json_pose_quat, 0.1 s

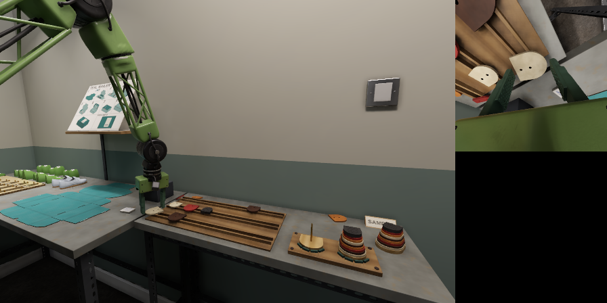R 680 251 28, 0 12 -99, -100 -3 0, 68. Base. Camera 408 -524 357, 65 75 -14, 76 -65 -2
{"arm": {"position": [0.680, 0.251, 0.028], "rotation": [0.043, -0.716, 0.695, 0.044], "gripper": 0.068}, "base": [0.000, 0.000, 0.000]}

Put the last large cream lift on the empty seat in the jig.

{"arm": {"position": [0.679, 0.252, 0.022]}}
